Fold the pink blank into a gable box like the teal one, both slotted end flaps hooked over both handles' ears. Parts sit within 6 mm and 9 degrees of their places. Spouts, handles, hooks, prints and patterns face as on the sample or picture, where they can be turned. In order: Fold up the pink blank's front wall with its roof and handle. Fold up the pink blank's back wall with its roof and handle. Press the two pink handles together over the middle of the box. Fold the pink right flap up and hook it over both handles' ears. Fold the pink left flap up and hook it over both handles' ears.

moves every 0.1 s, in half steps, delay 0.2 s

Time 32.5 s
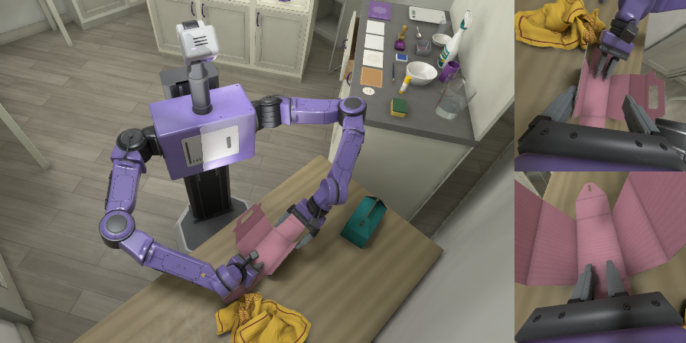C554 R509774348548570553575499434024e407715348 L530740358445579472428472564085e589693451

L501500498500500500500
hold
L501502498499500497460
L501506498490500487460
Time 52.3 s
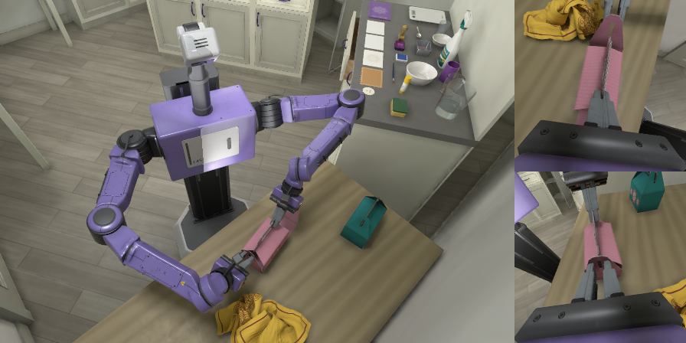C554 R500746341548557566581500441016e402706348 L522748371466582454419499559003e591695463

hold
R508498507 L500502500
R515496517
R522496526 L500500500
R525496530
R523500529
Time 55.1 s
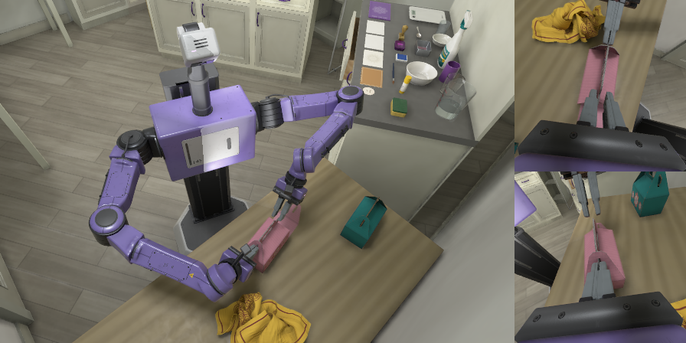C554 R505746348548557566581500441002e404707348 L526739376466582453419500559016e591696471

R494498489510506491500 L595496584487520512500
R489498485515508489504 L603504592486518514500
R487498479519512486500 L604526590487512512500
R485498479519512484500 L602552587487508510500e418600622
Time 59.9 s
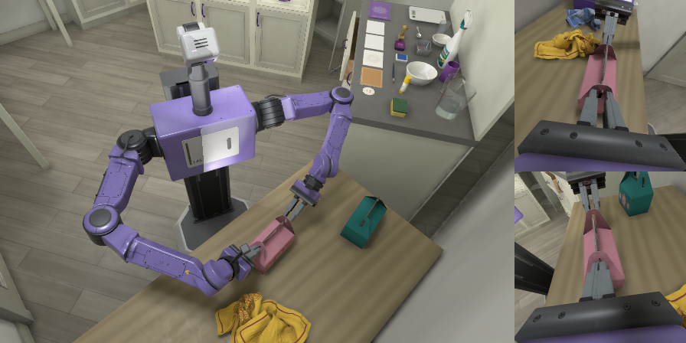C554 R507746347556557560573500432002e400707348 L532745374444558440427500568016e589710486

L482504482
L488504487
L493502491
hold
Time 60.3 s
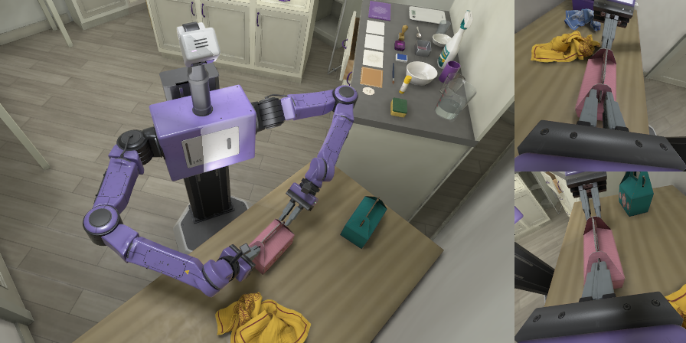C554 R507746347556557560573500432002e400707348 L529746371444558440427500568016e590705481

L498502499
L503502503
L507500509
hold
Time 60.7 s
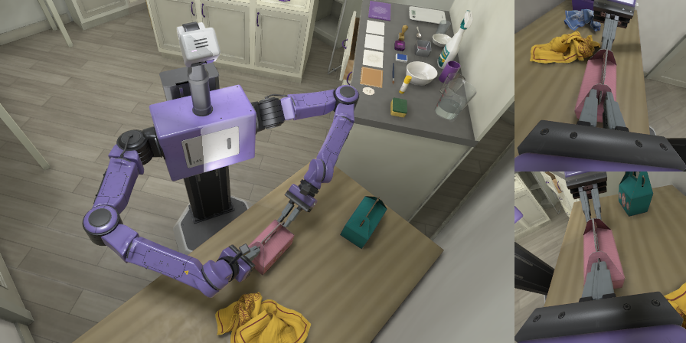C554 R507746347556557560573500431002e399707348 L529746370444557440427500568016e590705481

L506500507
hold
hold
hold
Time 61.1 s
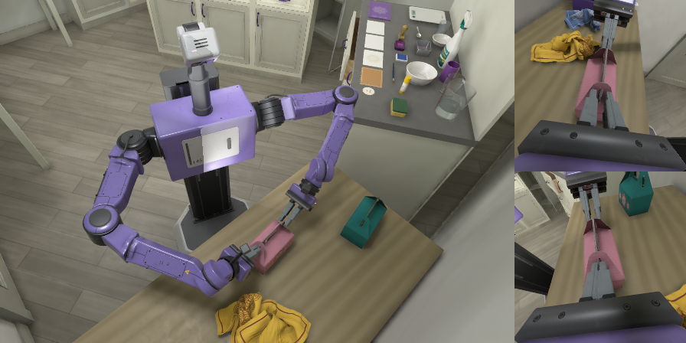C554 R507746347556557560573500431002e400707348 L530746372444557440427500568016e590706483

R498500499500500500540 L500498500500500500540
R496498498500500500540 L503496503500500500540
R490490492500500500540 L509488510500500500526
R482478482500500500518 L518478518
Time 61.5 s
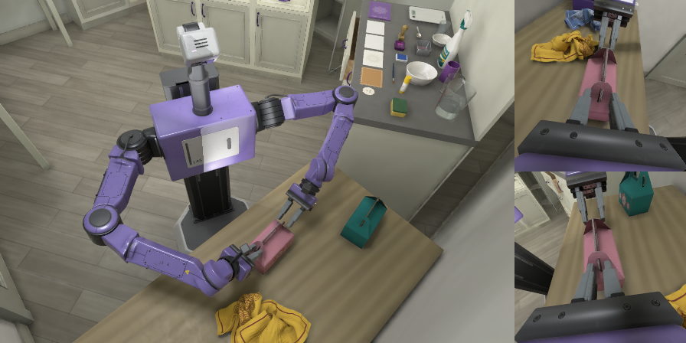C554 R507746347556557560573500432042e400707348 L530746372444557440427499568056e590707483

R476462473 L525462528
R472446469 L528448531
R470424468 L529428534
R468410467 L530412532
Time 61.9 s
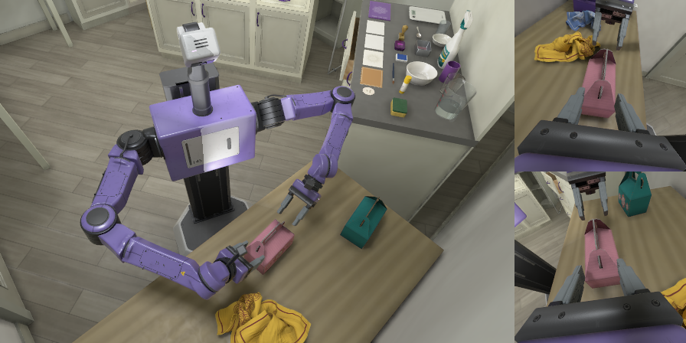C554 R504742344556557560573500431060e398705348 L533741375444557440427500568056e588712488

R473410472 L527412528
R477424478 L521422524
R486450486 L513448516
R494472493
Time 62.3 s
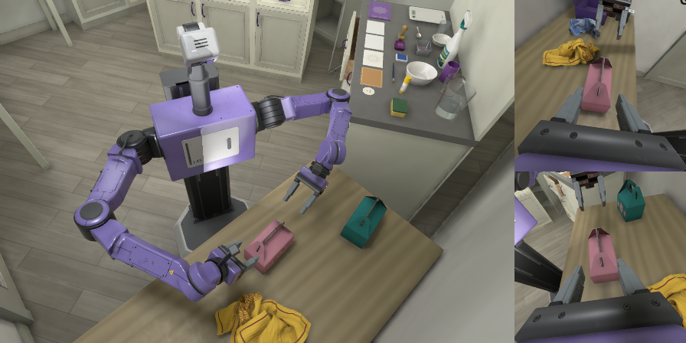C554 R499729339556557560573500431060e396700349 L537729380444557440427500568060e587717492

hold
L500496500
hold
hold
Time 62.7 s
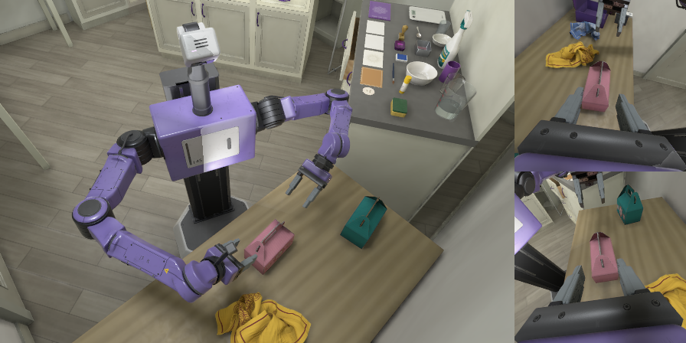C554 R499725338556557560573500431060e396699349 L538725381444558440427500568060e587717492

hold
hold
hold
hold
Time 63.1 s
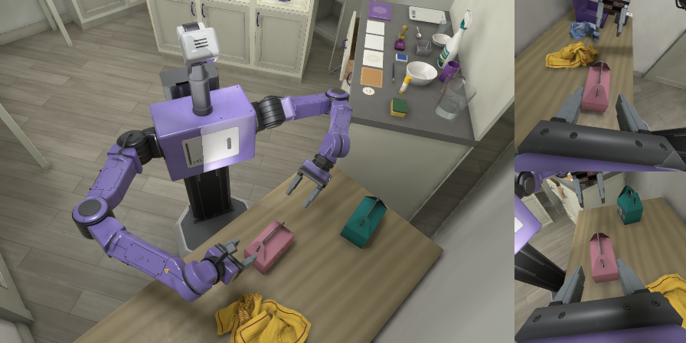C554 R499725338556557560573500432060e396699349 L538725381444557440427500568060e587717492

hold
hold
hold
hold
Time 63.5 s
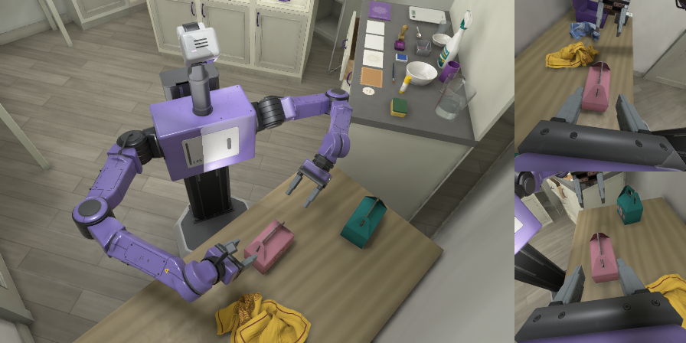C554 R499725338556557560573500432060e396699349 L538725381444557440427500568060e587717492

done
